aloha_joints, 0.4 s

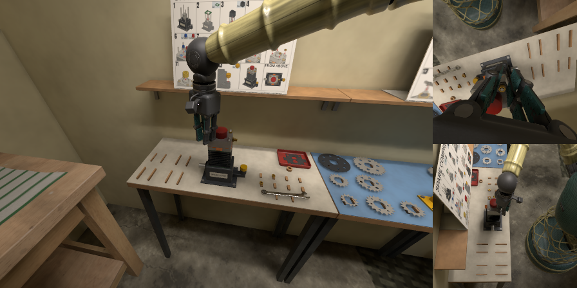R joints 147 17 53 108 -39 -68 104, 598 46 223, 1 1 -100, 67 75 1, 19. Torso joints 443. Camera 139 1 509, 82 2 -57, 2 -100 0
[2.574, 0.301, 0.928, 1.892, -0.677, -1.180, 1.809, 0.17, 0.443]

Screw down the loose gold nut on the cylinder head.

[2.475, 0.392, 1.054, 1.916, -0.797, -1.266, 1.271, 0.17, 0.444]
